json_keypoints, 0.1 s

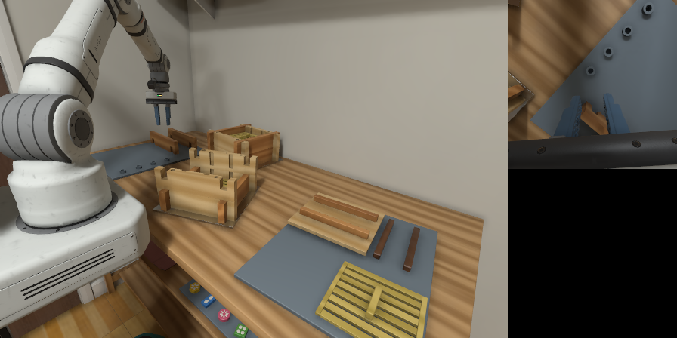R 495 421 169, -9 -9 -99, -73 69 0, 28. Base. Camera -15 -554 413, 68 62 -39, 68 -73 2
{"arm": {"points": [506.1, 432.4, 288.2, 512.9, 404.8, 169.2, 477.8, 438.1, 169.3]}, "base": [0.0, 0.0, 0.000]}

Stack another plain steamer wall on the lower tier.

{"arm": {"points": [522.2, 491.0, 278.7, 539.3, 472.6, 158.9, 496.0, 494.3, 159.1]}}
